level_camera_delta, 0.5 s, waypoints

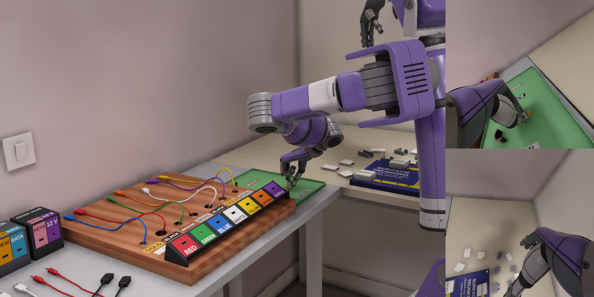R 519 208 1940, 9 88 -47, -22 47 85, 96, tips 15 -12 123, 21 106 124, 4 106 125, -13 107 122. L 192 617 1626, -12 99 7, 85 14 -51, 0, tips 15 -41 124, 16 -54 125, 7 -44 67, -10 -41 60. Base. Camera 645, -1 29 96, 100 5 0

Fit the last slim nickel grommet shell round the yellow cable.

R500500500t500500500 L444398453494496491500t501495499i501505498m500500500r500500500 B500500500
